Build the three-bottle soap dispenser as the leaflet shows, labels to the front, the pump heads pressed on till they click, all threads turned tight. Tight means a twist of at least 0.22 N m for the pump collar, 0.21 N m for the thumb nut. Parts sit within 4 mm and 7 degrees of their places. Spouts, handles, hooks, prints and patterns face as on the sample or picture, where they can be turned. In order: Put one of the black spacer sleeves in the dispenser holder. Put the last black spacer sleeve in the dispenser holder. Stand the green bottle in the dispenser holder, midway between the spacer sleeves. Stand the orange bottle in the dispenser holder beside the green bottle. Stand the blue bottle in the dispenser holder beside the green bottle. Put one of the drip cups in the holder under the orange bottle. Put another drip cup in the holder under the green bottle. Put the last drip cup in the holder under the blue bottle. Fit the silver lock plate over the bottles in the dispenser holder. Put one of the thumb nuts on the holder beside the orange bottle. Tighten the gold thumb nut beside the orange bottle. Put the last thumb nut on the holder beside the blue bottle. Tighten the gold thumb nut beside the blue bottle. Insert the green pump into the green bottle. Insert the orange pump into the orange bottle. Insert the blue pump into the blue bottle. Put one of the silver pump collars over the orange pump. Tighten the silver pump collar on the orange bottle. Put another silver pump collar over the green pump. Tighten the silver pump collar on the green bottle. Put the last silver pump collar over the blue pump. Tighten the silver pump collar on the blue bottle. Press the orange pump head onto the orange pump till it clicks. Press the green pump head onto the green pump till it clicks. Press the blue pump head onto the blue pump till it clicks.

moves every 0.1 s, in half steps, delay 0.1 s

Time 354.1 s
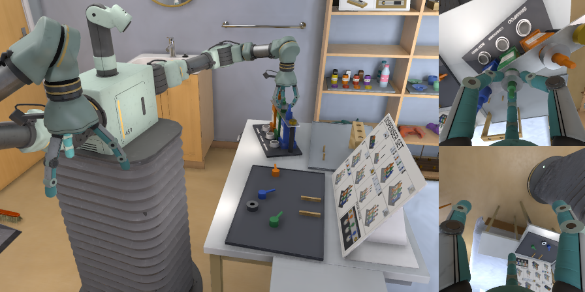C528 R432590401500600500538500592142t500418647i571541647m429541647e373567387 L568641608499600500518500598033t500525646i520488646m478488646e503592634

L498496499498646499500
L497496500498644499500i487509494e498482499
L497496500501644498500t500488495m515507493
L497496498501644498500i486509493
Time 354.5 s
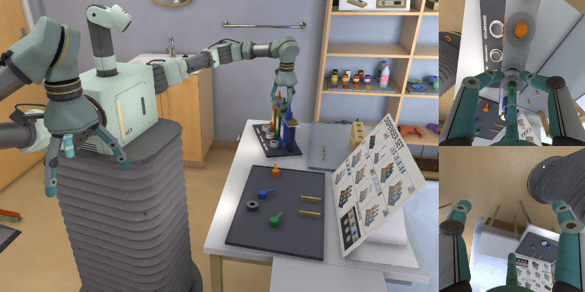C528 R432590401500600500538500592142t500418647i571541647m429541647e373567387 L568641608500600500585500552033t500525646i521488646m478488646e502590634

L497496498500646500500m516508493
L497496498500646500500t500487495i486510493
L497496498500646500500i485510492m517508492
L496496499500644500500
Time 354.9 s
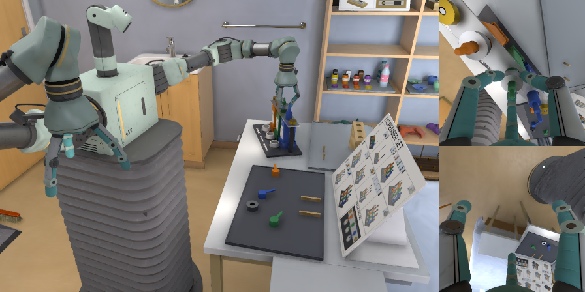C528 R432590401500600500538500592142t500418647i571541647m429541647e373567387 L568641608500600500596500471032t500524646i521488646m479488646e502588634

L496496499500644500500
L496496499500644500500
L497496498500644500500
L496496499500644500500
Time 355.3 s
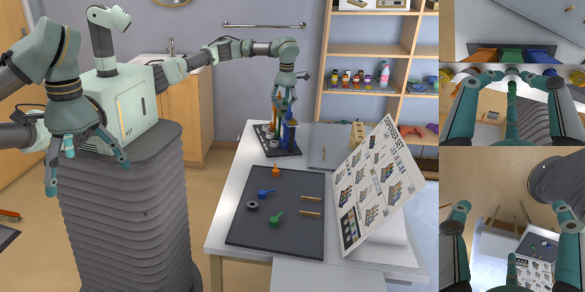C528 R432590401500600500538500592142t500418647i571541647m429541647e373567387 L568641608500600500543500410032t500524646i521488646m479487646e502587634

L496496499500644500500
L497496500500646500500
L497496500500646500500
L498496499500646500500
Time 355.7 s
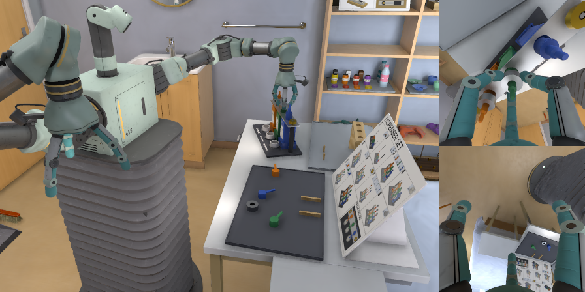C528 R432590401500600500538500592142t500418647i571541647m429541647e373567387 L568641608500600500461500408032t500524646i521488646m479487646e502586634

L497496500500640500500t500490496i488508494m512507495
L498496499500614500500t500497499i496503499m504503499
L497496500500580500500t500501500i501500500m500499500
L497496500500544500500t500502500i502499500m499499500
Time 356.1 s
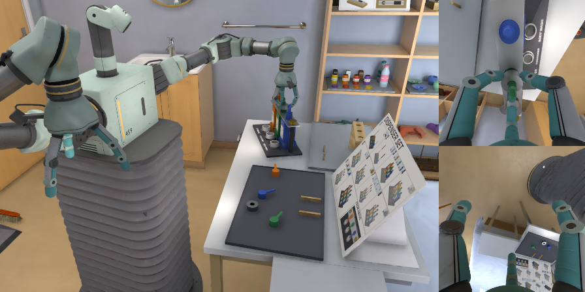C528 R432590401500600500538500592142t500418647i571541647m429541647e373567387 L568641608500600500411500454035t500525647i521488647m477487647e502585634

L497498500500520500500t500503500i503499500m498498500
Lt500503500i503499500
Lm498498499
Li502499500
